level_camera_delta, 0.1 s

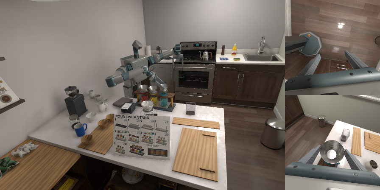R 146 673 1510, 69 72 -10, -14 0 -99, 101. L 405 675 2092, 0 100 0, 100 0 -8, 104. Base. Camera 923, -4 45 89, 100 10 0

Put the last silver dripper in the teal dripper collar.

R499509500500500500490 L500500500 B500500500
